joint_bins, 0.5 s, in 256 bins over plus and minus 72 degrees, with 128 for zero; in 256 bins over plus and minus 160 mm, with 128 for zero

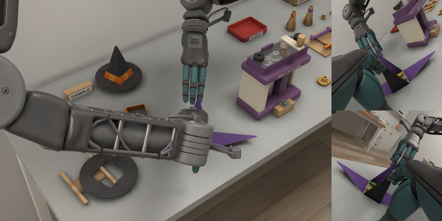R joints 8 39 -69 99 76 -72 -108, 103 -98 91, -20 12 -97, -85 48 23, 96, tips 15 -12 123, 21 106 124, 4 106 125, -13 107 122. L joints -39 27 -75 91 -96 -53 100, -65 -5 93, 19 -11 -98, -85 48 -22, 96, tips 15 12 123, 21 -105 124, 4 -106 125, -12 -107 122. Torso joints 700. Base. Camera -629 335 826, 65 -31 -69, -43 -90 0

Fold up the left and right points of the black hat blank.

126 124 127 123 132 128 124 255 128 128 128 128 128 128 128 128 128 128 128 128 133 125 127 123 122 127 135 255 128 128 128 128 128 128 128 128 128 128 128 128 128 128 128 128
